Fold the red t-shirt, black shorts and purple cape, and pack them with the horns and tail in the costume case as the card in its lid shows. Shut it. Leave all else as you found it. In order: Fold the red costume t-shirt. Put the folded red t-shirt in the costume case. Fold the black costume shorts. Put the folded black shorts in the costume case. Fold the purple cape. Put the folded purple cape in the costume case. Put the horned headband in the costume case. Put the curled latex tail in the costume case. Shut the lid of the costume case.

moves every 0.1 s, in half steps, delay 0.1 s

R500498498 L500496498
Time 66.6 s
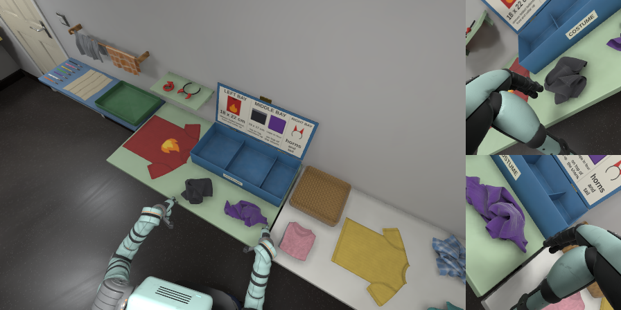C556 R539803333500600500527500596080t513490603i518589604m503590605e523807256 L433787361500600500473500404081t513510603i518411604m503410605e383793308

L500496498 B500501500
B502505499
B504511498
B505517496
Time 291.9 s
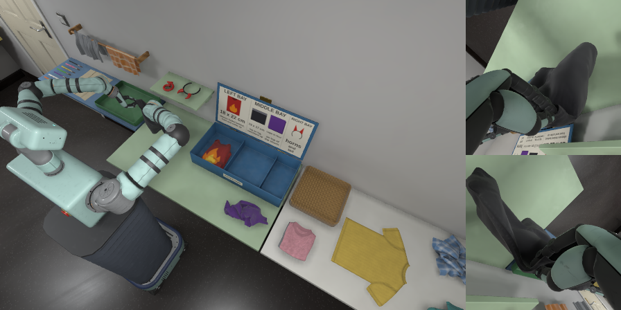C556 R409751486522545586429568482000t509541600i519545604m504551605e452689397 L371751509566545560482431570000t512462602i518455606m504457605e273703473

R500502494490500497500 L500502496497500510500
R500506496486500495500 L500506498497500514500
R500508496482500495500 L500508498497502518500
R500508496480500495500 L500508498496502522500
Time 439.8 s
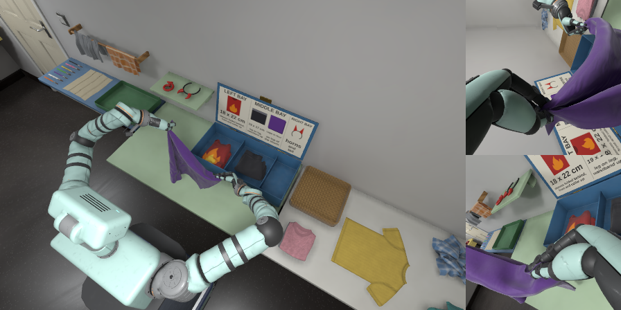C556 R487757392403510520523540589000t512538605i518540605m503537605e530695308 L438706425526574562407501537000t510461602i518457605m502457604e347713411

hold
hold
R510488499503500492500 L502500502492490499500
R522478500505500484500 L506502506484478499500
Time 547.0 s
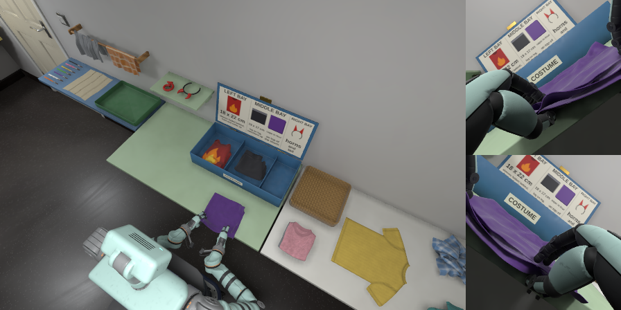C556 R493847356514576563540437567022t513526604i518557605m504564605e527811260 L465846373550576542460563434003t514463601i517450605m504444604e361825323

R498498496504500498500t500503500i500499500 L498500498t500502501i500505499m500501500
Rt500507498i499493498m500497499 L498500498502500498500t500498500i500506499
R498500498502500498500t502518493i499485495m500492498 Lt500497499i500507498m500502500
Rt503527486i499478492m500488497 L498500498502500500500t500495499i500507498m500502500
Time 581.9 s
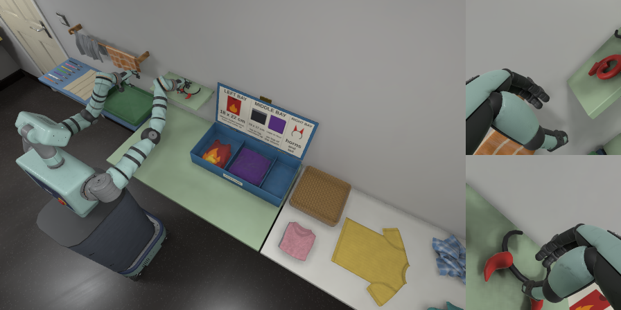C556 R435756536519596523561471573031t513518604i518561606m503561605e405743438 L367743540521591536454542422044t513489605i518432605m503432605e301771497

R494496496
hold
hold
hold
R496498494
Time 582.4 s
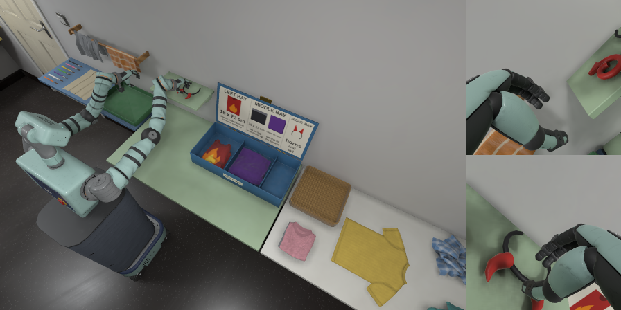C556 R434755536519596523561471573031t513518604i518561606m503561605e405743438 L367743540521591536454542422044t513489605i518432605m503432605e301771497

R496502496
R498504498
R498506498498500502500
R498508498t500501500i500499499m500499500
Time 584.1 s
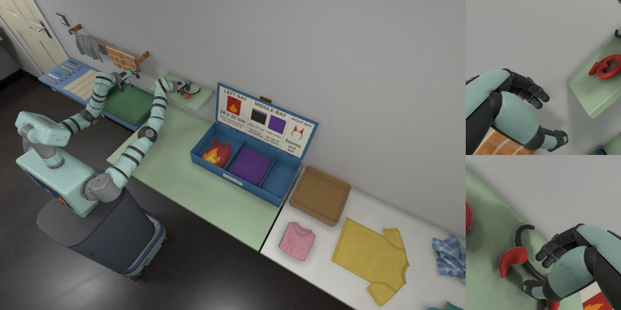C556 R434761538516597519562475574029t513519604i518560605m504560605e401742440 L367743540522591536454542422044t513489605i518432605m503432605e301771497

R501498492
hold
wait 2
R496498494t500501500
Rt500505499i500498500m500498500
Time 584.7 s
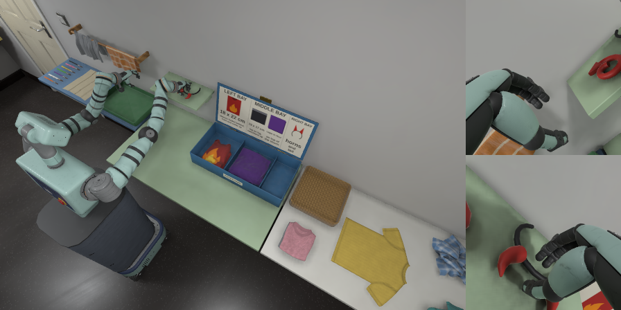C556 R435762538516597519562475574029t513519604i518560605m504560605e402743440 L367743540521591536454542422044t513489605i518432605m503432605e301771497

R496500494502502500500t500504500i500497500m500496500
Rt500504500m500495500
R496500496i500497500m500496500
Rt500502500i500497500m500497500
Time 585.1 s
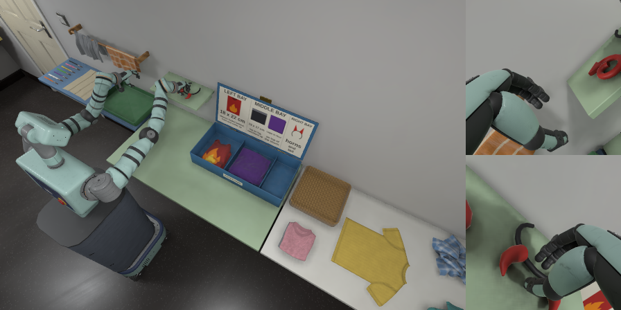C556 R435762538517597520563474573021t513523604i518557605m504556605e402744440 L367743540521591536454542422044t513489605i518432605m503432605e301771497

Rt500503500i500497500m500496500
R496498494t500503500i500497500m500497500
Ri500497500
Rt500502500i500499500
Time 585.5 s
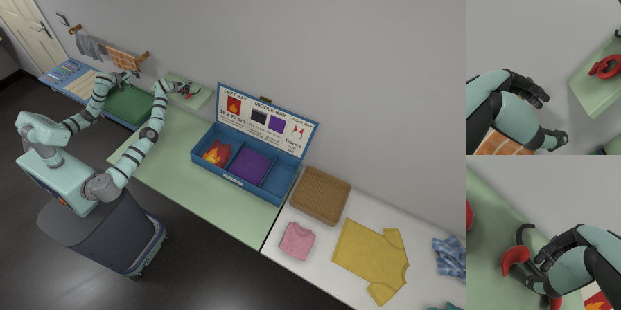C556 R434762538517597520563474573015t513525604i518554605m504552605e402744440 L367743540522591536454542422044t513489605i518432605m503432605e301771497

Rt499501500
Rt500502500m500499500
Rt500506498i500497499m500498499
Rt500502500i500497500m500498500
Rt500502500i500499500m500499500
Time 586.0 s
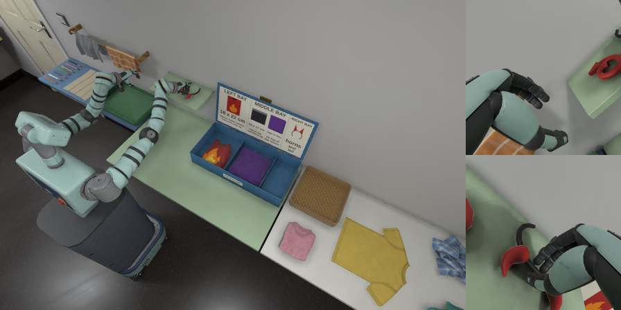C556 R434762538517597520563474573009t513530604i518552604m504551605e402744440 L367743540522591536454542422044t513489605i518432605m503432605e301771497

Rt500506498i500498499m500498499
Rt501512496i500494498m500496498
hold
Rt501508497
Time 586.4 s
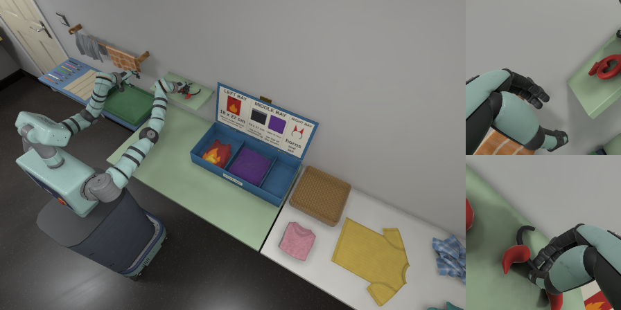C556 R434762538516597520563474573004t513533603i518550604m504550604e402744440 L367743540521591536454542422044t513489605i518432605m503432605e301771497

Rm500496498
hold
R498498496i499494498
Rm500496499
R498498494500500498500
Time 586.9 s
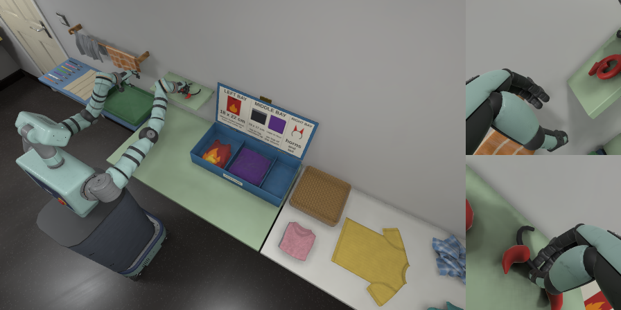C556 R434762538516597520563474573004t513533603i517549604m503549604e402744440 L367743540521591536454542422044t513489605i518432605m503432605e301771497

hold
hold
hold
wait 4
R498494494t500508497
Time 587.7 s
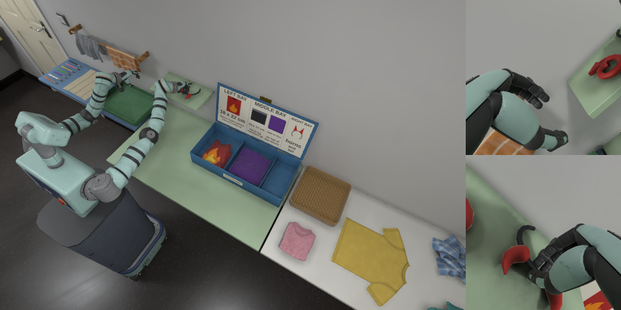C556 R434762538517596520563474573004t513533603i517549604m503549605e402744440 L367743540522591536454542422044t513489605i518432605m503432605e301771497

R496490494
R496484494500498502500
R497478492
R495478490
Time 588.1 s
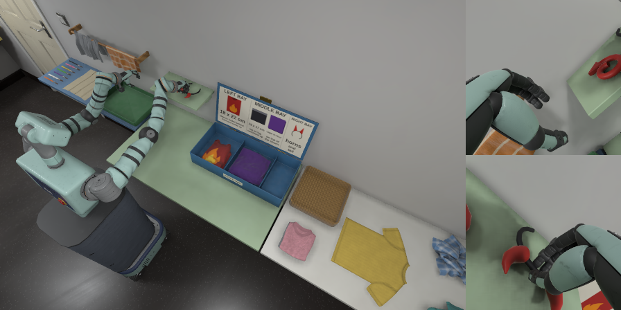C556 R434760538516597520562474574004t513533603i517549604m503549605e402743440 L367744540521591536454542422044t513489605i518432605m503432605e301771497

R495478490
R495480490
R495480488
R497480488
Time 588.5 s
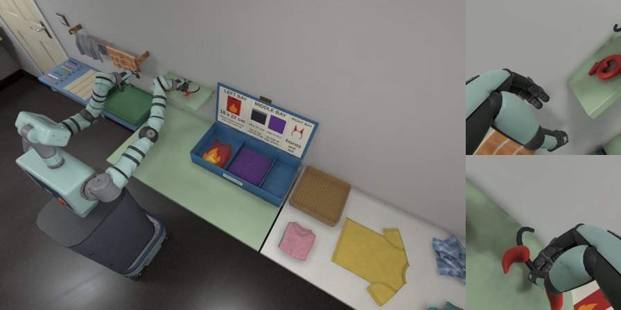C556 R434756537516597520562474574004t513533603i517549604m503549605e403742439 L367743540522591536454542422044t513489605i518432605m503432605e301771497

R495480486500498498500
R493482483
R495484484502498500500
R495486486
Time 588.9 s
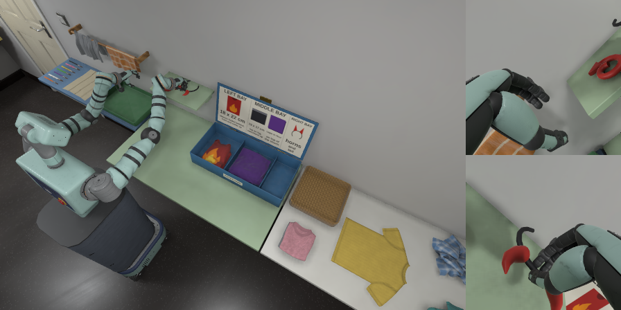C556 R433753534517596520561473575004t513533603i517549604m503549605e405742438 L367743540522591536454542422044t513489605i518432605m503432605e301771497

R497488490
R496492494t499508497m501496498
R496496496500500498500
hold
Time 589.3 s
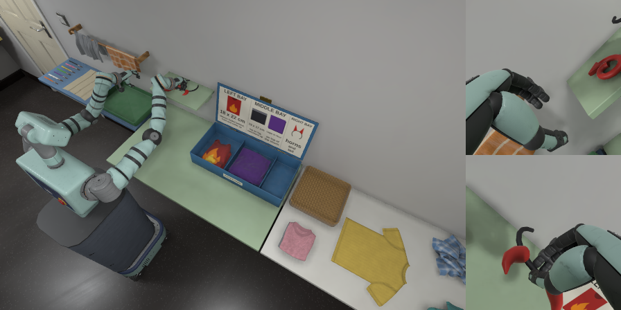C556 R433751533517596521561473575003t513533603i517549604m504549605e407743437 L367743540521591536454542422044t513489605i518432605m503432605e301771497

hold
hold
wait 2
R496496498
hold
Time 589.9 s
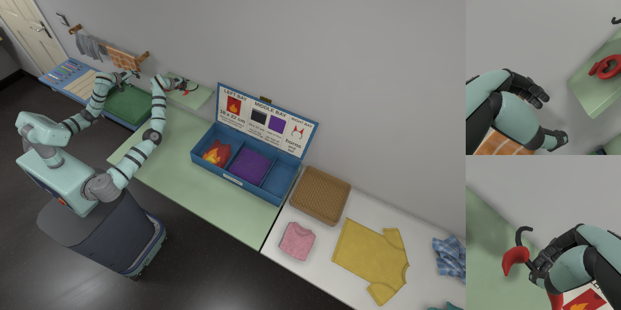C556 R433751533517596521561473575003t512533603i517549604m504549605e407743437 L367743540521591536454542422044t513489605i518432605m503432605e301771497

hold
hold
R499496490 L498496504500504504500t500502500i500499500m500499500
R497494484500498500500 L497496512499510510500t500503500i500497500m500497500
R498494478500496502500 L497498520499516514500t500504500i500496500m500496500
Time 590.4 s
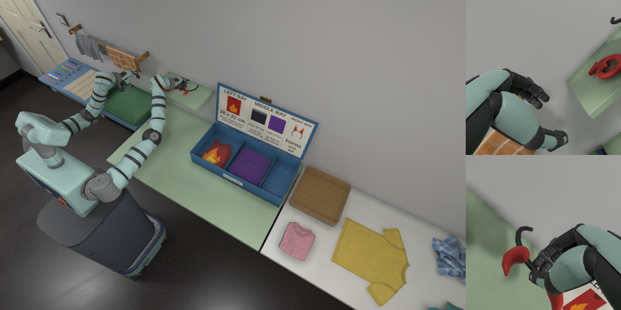C556 R432751533517596521561473575003t512533603i517549604m504549605e407743437 L367743540521591536452541422044t513489605i518432605m503432605e300770497

R498494474500496502500e525506484 L496498526499520518500t500502500i500498500m500498500
R496494474500496502500e523508484 L496498528499520520500t500504500i500496500m500496500
R498494472498496500500 L496500526500520520500t500503500i500498500m500498500
R498492474498496500500 L498500524502522520500t500506500i500495500m500495500
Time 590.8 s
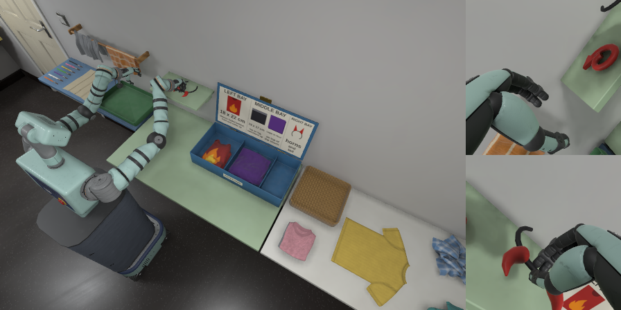C556 R432750528516596522558473577003t512533603i517549604m504549605e414747432 L366744547512594532435531431053t513493605i518428605m503428605e298763500

R496494474500496502500 L498500524504522520500t500503500i500498500m500498500
R496496474500496502500t501508498 L500498522504522520500t500505500i500495500m500494500
R498496474500496500500 L500498520507522519500t500502500i500497500m500497500
R498496474500496500500 L501500518509522519500t500506500i500494500m500494500
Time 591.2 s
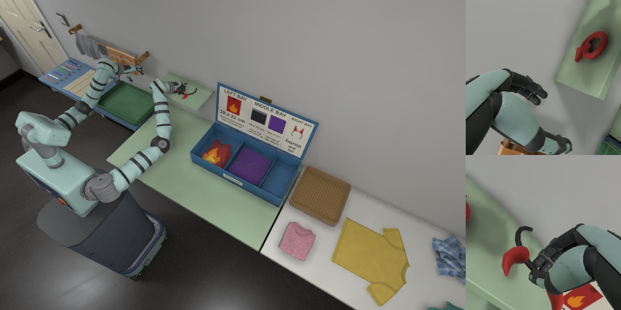C556 R432750523515597522556474578004t512532603i517549604m504549605e417749430 L366745552503594533422523442060t513497605i518424605m503424605e298758501

R496498474500496500500 L501502518509522519500t500503500i500497500m500498500
R496498476500496500500 L501502518509522517500t500506500i500495500m500495500
R496498476498496500500 L503500516509522517500t500503500i500497500m500497500
R496498476498496500500 L503502516511522517500t500505500i500495500m500495500
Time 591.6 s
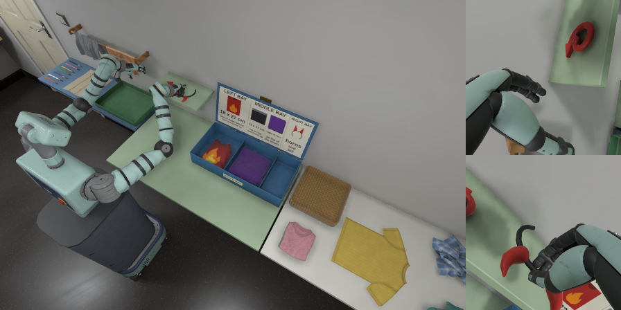C556 R431750518514596522554473580003t513532604i517549604m504549604e421752426 L366745557496592539410514458071t512503605i518419605m503419605e298753502

R496500478500496500500 L501502514513522515500
R498500478500496500500 L501502514513522515500t500504499i500496499m500495500
R498498478500496500500 L503502512513522513500i500498500
R495500482 L503502508511518511500t500503499i500498499m500496500
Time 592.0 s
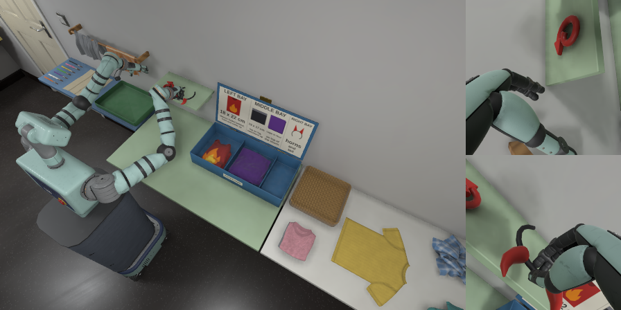C556 R431750513514596522551474582003t513532604i517549604m504549604e424755423 L367747562492587548403505475081t512508604i518413605m503414605e299749501

R497500486500498502500 L500502506508512507500
L498500502504506502500
hold
hold
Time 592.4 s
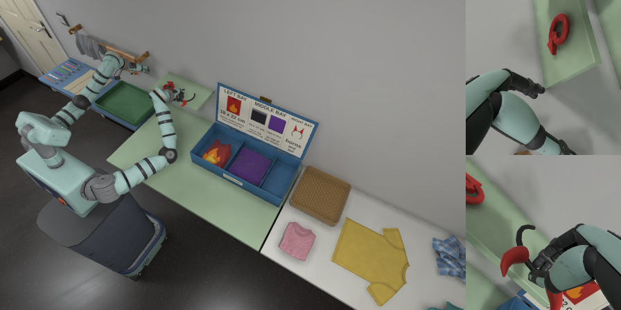C556 R431751511513597523550474583003t513532604i517549604m504549604e425756421 L368747564492584554401500485081t512510603i518415605m503410605e299748501

hold
hold
L496496496
R498496498
L496498496
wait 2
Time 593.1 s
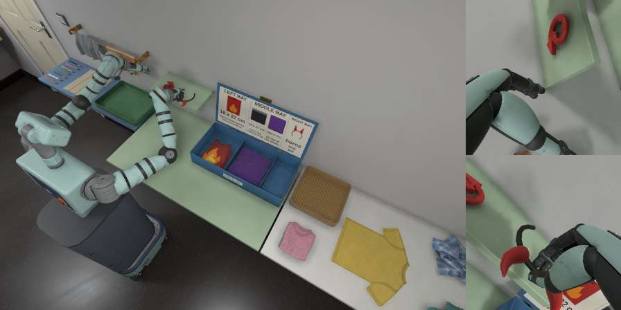C556 R431751511513597523550474583003t513532604i517549604m504549604e425756421 L368748564492584554401500485081t512510603i518415605m503410605e299749501

hold
B500497500
B500486500
B500471500
B500457501
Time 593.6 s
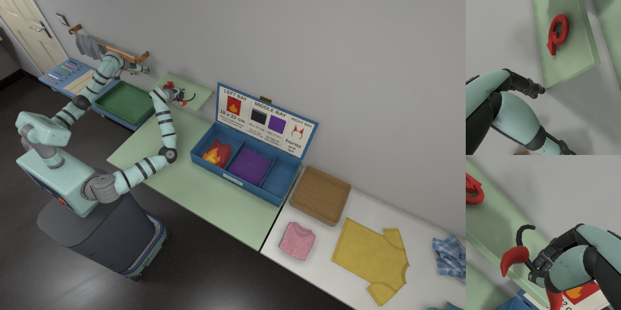C556 R431751511513597522550474583003t513532604i517549604m504549604e427756420 L368748563493584553401501485081t512510603i518415605m503410605e301749500

B500448501
B500445500
B500446500
B500452500
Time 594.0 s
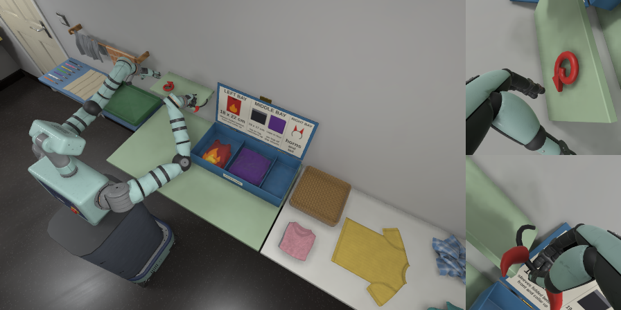C556 R455751496512597523550474583003t513532604i517549604m504549604e451756406 L392747549492584554401500485081t512510603i518415605m503410605e325749486

B500463500
R486494505 B500477500
Rt501509497m499495499 B500490500
hold
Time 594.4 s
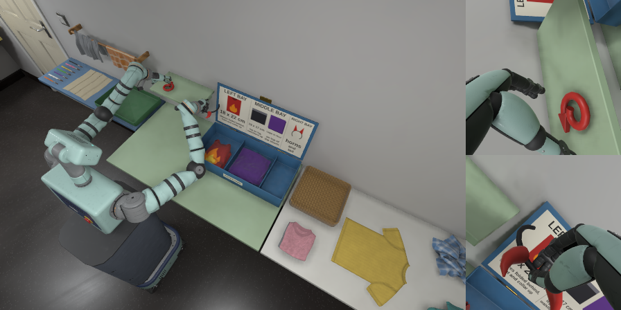C556 R467751490512597523550474583003t513532604i517549604m504549604e460756400 L403747542492584554401500484081t512510603i518415605m503410605e334749481

L490498501500500500500
hold
Rt500510496i501494498
R505498492500500500500
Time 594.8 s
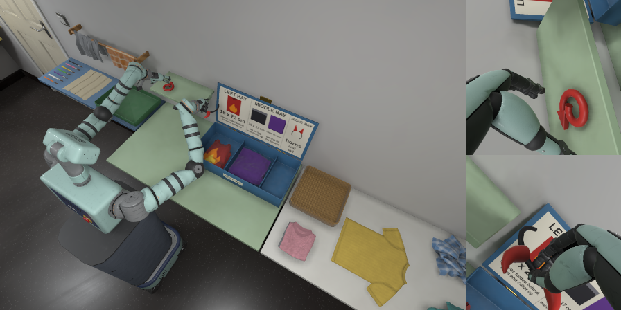C556 R465751490513597522550474583003t513532604i517549604m503548605e460756400 L402748543492584554401500484081t512510603i518415605m503410605e334749480

hold
hold
hold
R500510498 L498502504
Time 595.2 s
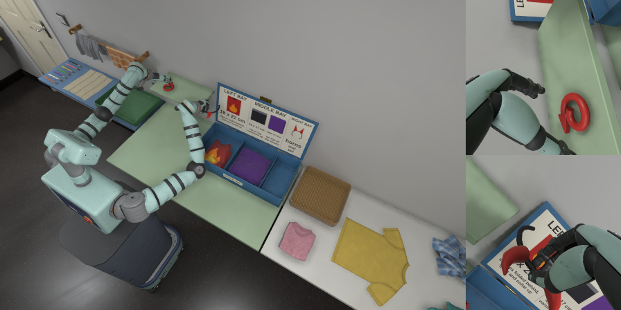C556 R466751490513597522550474583003t513533604i518548604m503548605e461756400 L403747542491584554401500484081t512510603i518415605m503410605e334749480

R506528494 L505508510
R515546491 L511514515498498500500
R519558489 L513516519
R519562489500500498500 L513516517
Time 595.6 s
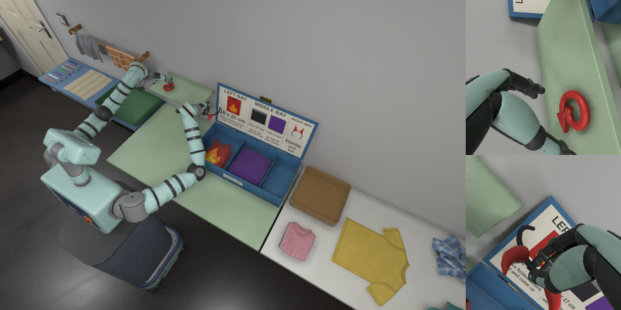C556 R468757489513597522550474583003t513533604i518548604m503548605e462760398 L404750545491584553401500484081t512510603i518415605m503410605e336747479

R517564491 L507516515498498498500
R517564491 L503514510
R515562491 L502512506
R517564491t500510497i499495499m501495498 L500510504500500500500
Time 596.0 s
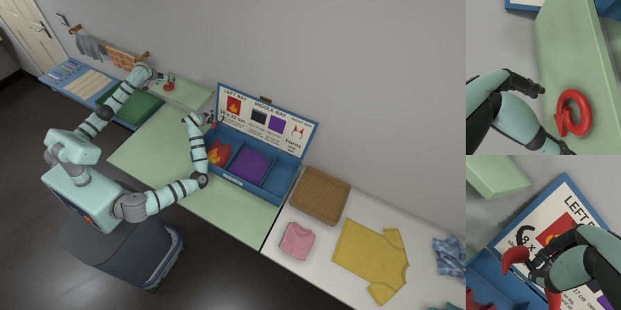C556 R472772488514597522550474583003t513533603i518548604m503548605e464769392 L407754549491585552402500483081t512510603i518415605m503410605e339744478

R517564491 L500508502498500500500
R517564491 L500508502
R517564489i500493498m500494497 L498508500
R517564487 L498508498
